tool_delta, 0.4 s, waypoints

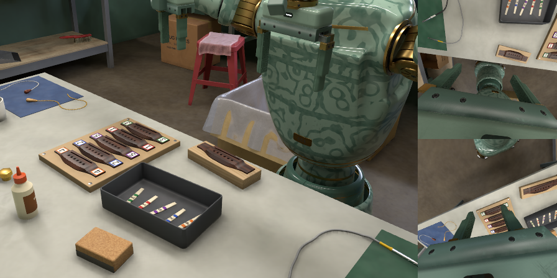R -80 282 1000, 0 100 0, 62 0 -78, 59. L 147 255 710, 0 100 0, -70 0 71, 110. Camera 507, 1 48 88, 100 -2 0

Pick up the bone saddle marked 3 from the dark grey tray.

R449546520500500568456 L500500500
